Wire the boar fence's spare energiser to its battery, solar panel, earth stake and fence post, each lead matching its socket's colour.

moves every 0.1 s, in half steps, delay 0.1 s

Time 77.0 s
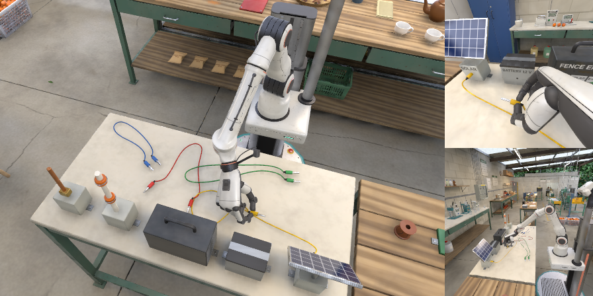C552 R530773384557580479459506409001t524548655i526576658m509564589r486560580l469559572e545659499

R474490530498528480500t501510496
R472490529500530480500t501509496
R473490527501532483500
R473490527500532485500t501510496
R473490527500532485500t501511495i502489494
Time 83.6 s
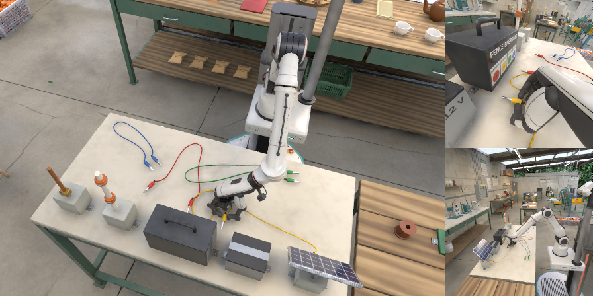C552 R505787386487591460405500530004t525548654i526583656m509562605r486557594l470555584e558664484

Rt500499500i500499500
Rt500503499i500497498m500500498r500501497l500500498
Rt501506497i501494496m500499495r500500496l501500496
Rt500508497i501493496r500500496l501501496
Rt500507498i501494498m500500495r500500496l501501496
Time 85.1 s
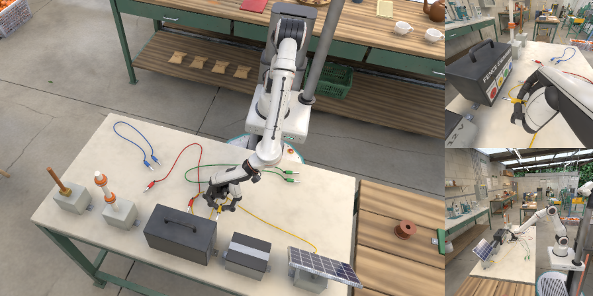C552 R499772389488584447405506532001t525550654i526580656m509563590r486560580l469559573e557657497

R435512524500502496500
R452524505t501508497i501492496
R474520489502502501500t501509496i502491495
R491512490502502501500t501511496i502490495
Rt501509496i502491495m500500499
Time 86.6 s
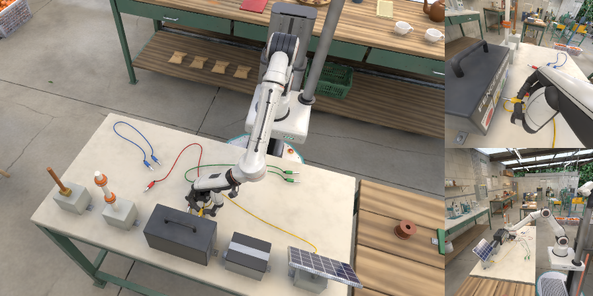C552 R483777386482591463410500544001t525550654i526580656m509564588r486561579l469559572e551665484

R496496489t501506497i501494496
R496498489t501505498i501495498
R496498489
R498498495
hold
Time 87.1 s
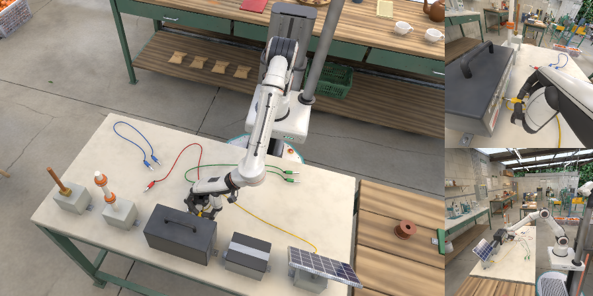C552 R482777383481591463410499544001t525550654i526580656m509564588r486561579l469559572e551667481

hold
R500498500t501508497i501491496m500500501l501500501
R498498499t502510496i502490495
R499496497t501511496i502489495
R499496497
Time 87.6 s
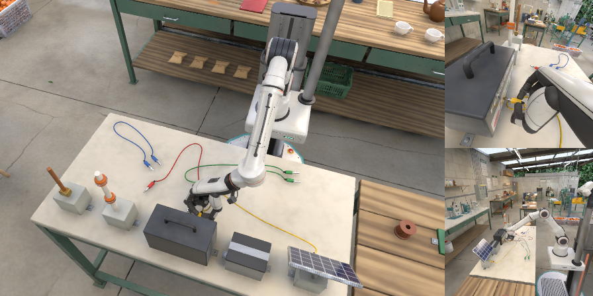C552 R482777382481591463410499544001t525550654i526580656m509564589r486561579l469559572e550667481

R498498495t502511496
R498498495i502489494
R497498492
R497496488t503514494i503486493
R495498482t503516493i503484491
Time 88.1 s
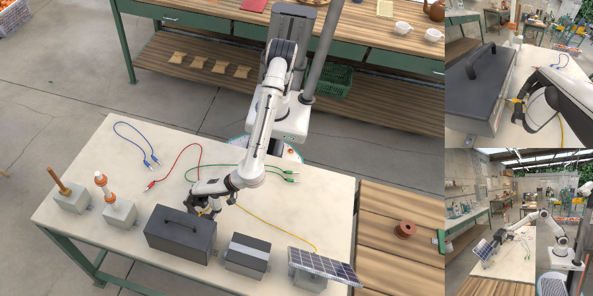C552 R482777381481591463410499544000t524550654i526580657m509564589r486561579l469559572e550668480

R494498478t504518492i504482490
R494498478t504520490i504480488
R493496475t506522488i505478486
R493496475t506523488i505477486
R494496478
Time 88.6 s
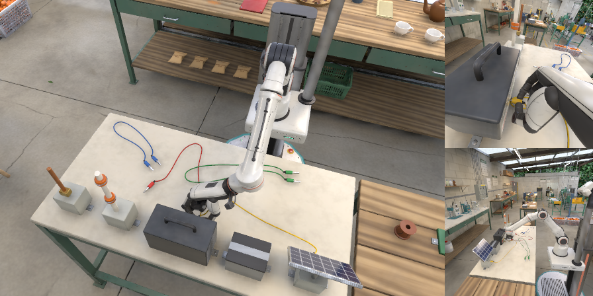C552 R480777377481591463410500544000t523551654i526580656m509564589r486561579l469559572e549670477

R496494483
hold
hold
R499496493t503512495i502488494
R498496499t501500500i500499500
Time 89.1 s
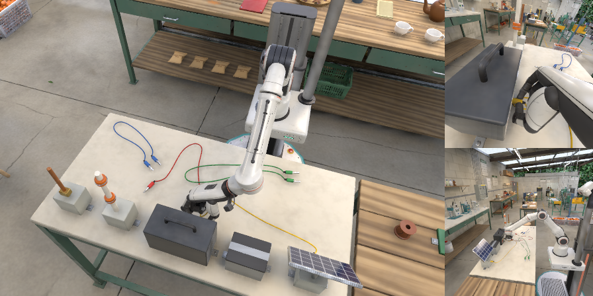C552 R480777376481591463411500545000t522551654i526580656m509564589r486561579l469559572e549671476

R500498500t500499500i500501500
R500496500t500498500i500501500
R503482512t500498499i500501499
R507464529498500499500t501497499i500502499
R507444553490496502500t501493500i499509499m500499506r500497504l501498504
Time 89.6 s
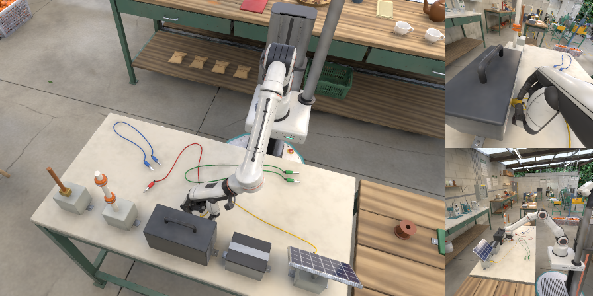C552 R480775377481591463410500544003t521548653i526582656m509564589r486561579l469559572e549670477

R501438572483492504500t502495501i499508500m500499508r500498504l500498504
R492452588480488502500m499500508r500497509l501497508
R485476596483486499500m499500508r500499506l500499505
R485512590501484498500m500499507l500500504
R487538575520484500500t501500500m500499505r500500503l501500502
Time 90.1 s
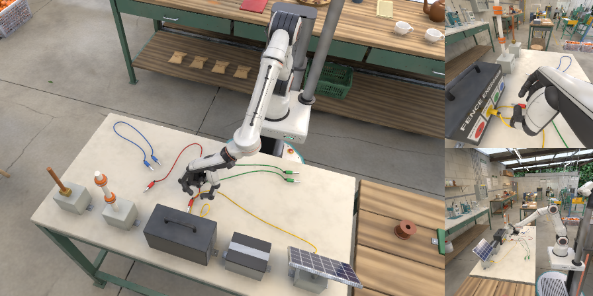C552 R479764398485584448406504535013t524543654i525591656m509562601r486558589l469556580e554656502

R490548548523488501500r500500503l501500502
R493542525515492500500m500500502r500500503l501500502
R499526513r500500503l500500502
R499508506503500499500r500499502
R499498502l501499501
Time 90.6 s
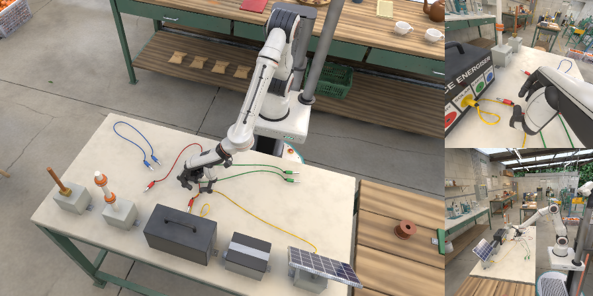C552 R478774407489590458403500526012t524543654i525591656m509561605r486558593l469556584e552655504

hold
R499500497
R487512486502502501500
R477524473502504501500
R476530470
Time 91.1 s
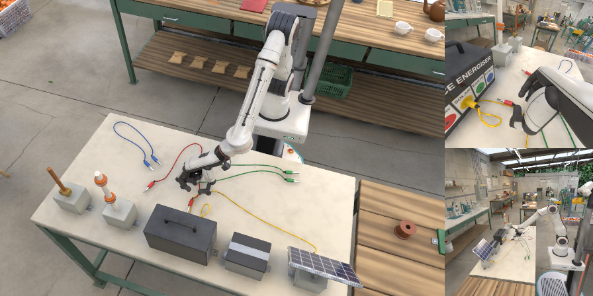C552 R475776405489591460404500527012t524543654i525591656m509562605r486557594l470555584e551656502

R483526479499502502500
R489520491
R490514498
R486510503
R482506505
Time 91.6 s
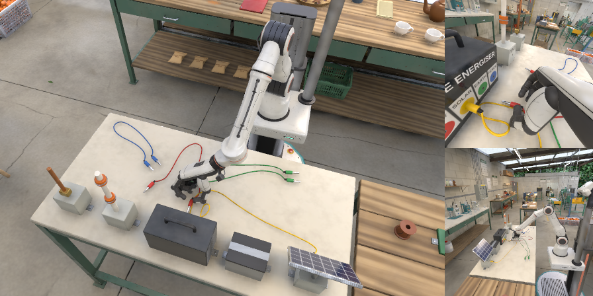C552 R471783401488591460404500529012t524543654i525591656m509562605r486557594l470555584e547660494

R479504508
R481504509
R491508505t500500501
R502510501
hold
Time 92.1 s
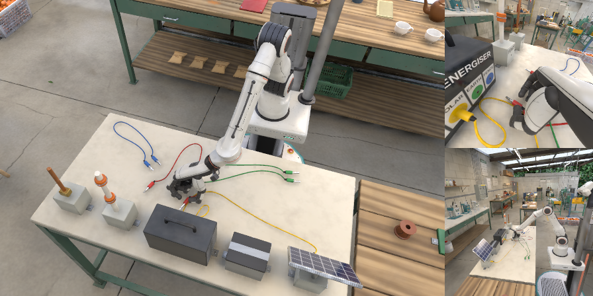C552 R467785402488591460404500528012t524543655i525591656m509562605r486557594l470555584e545661493

R504500502
R501498503
hold
hold
R503496503
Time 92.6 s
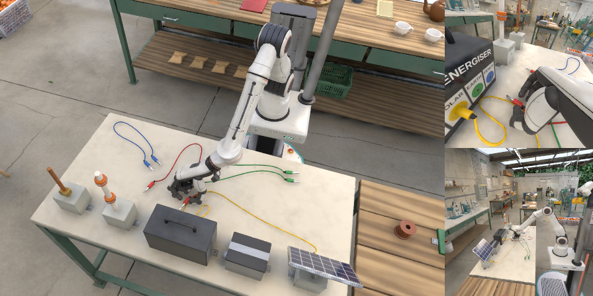C552 R467786402488591460404499529012t524543655i525591656m509562605r486557594l470555584e545662492

R504496506
R506496507
R505500509
R504500506
R501500503
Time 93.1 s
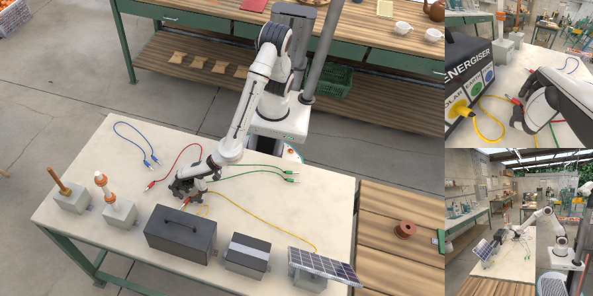C552 R468785403488591460404499529012t524543655i525591656m509562605r486557594l470555584e545661493

hold
hold
hold
R504498502500516500500t500505500i500496501
R506498501500530500500
R507500499500534500500i501495500
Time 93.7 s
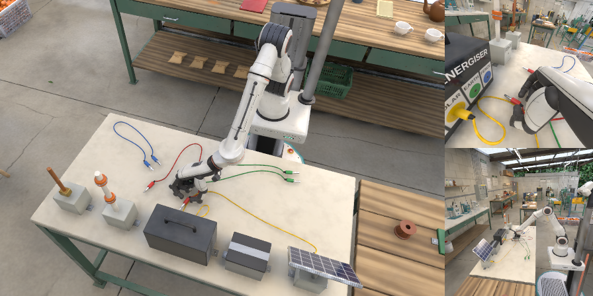C552 R469785404485591461407500536009t524545655i525589657m509562605r486557594l470555584e545661492

R505498498500532500500t500503500i501494500
R504498500500520500500i501494500
Rt500503500i500495500
Rt500503500i500494500
Rt500499499i500499499
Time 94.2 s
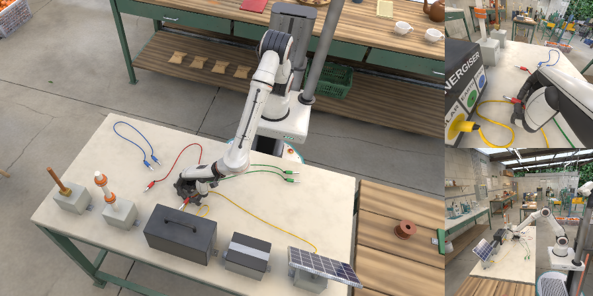C552 R469785403477591464415499553001t524549655i526582657m509562605r486557594l470555584e546664487

Rt500502497i501496497m500500499r500500499l500500499
Rt501506496i502494495m500500495r500500496l500500497
Rt501509496i501492496l501500496
R501490503t501511496i501490495m500500495r500500496l501501496
R503470503t502513495i502488494m500500495r500500496l501501496
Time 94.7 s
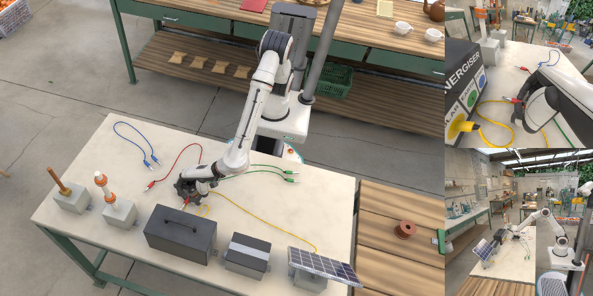C552 R469785403478591465415499552000t524550653i526579656m509562601r486557590l470555581e546664487

R513446506496500500500t502514494i503487493r500500496
R532426512488500503500i503486493m500500496r500501496l500501497
R549414517482498507500t502512495i502487494m500500496r500501496l500501497
R560412517477496508500t502511496i501489495m500500496r499501496l500501497
R566416518473496506500t502513494i501488493m500500496r499501496l500501497
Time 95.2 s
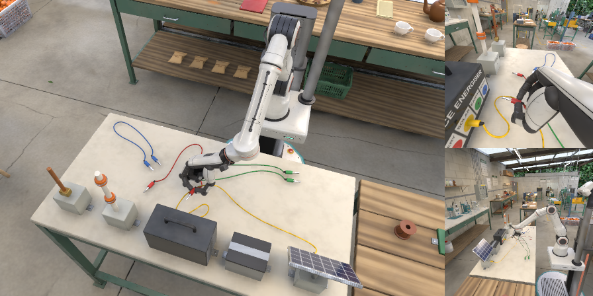C552 R477768405474586455414501552000t524551654i527579657m509562594r486558584l470557575e552657498

R571420518472496505500t502514493i502486492m500501497
R576424515470494504500r500502498l500501498
R580432511469490502500m500502498l500501499
R585444500472488499500r500502499
R591462485479486498500
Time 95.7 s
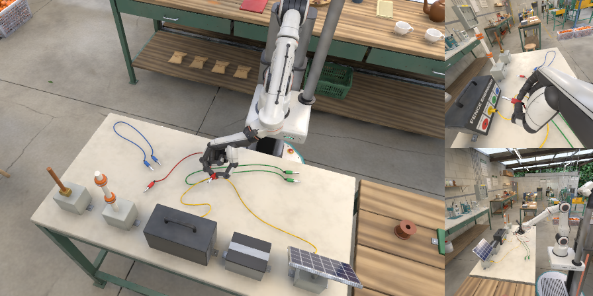C552 R497747407474569432411511545000t524551654i526579657m509564589r486560580l469559572e563650524

R592486468489486495500
R587516455500486496500
R577540444509486495500
R566558437515488496500
R558566436519490495500
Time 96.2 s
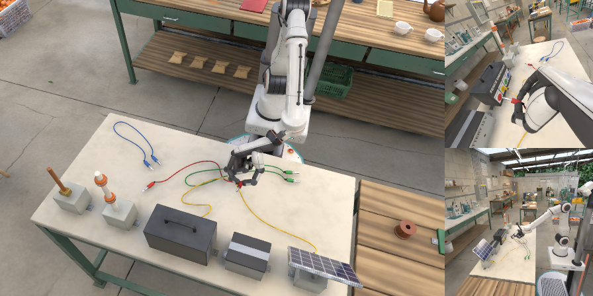C552 R520749396484568428407515534000t524551654i526579657m509564589r486560580l469559572e565650525

R551572437521492496500
R544574438520492498500
R539574441518492499500
R530562445513494499500
R515546456510496498500
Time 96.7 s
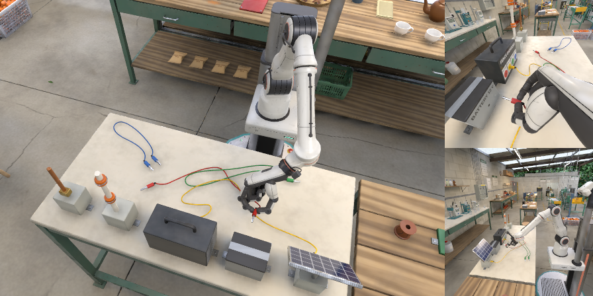C552 R533769380489580441405510531000t524551654i526579657m509564589r486560580l469559572e567656498

R503526473
R498508488
Rt503513494i502487493r499501499
R498496504500500500500t503509496i502491495
R498498504t502506498i501494497
